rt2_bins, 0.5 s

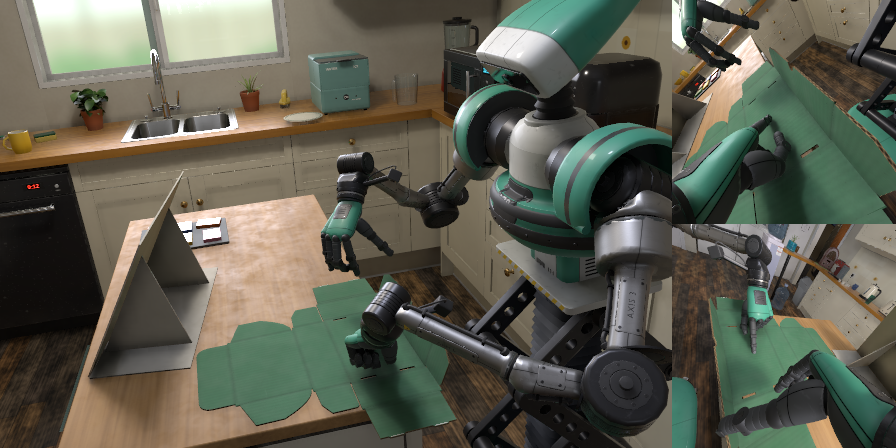R 382 -142 957, -12 13 -99, 68 73 1, 53, tips 67 -13 112, 21 57 127, 4 55 115, -12 53 116, -32 70 113. L 401 99 851, 1 8 -100, -6 100 8, 0, tips 38 -83 86, 27 -146 94, 5 -41 64, -10 -38 58, -26 -36 55. Base. Camera 602 919 1516, -16 -91 -39, -98 20 -8

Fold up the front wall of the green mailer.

0 170 154 127 129 118 107 158 142 132 118 128 123 126 128 118 123 129 121 124 129 127 127 126 128 131 128 128 128 255 128 128 128 128 128 128 128 128 128 128 128 128 128 128 128 128 128 128
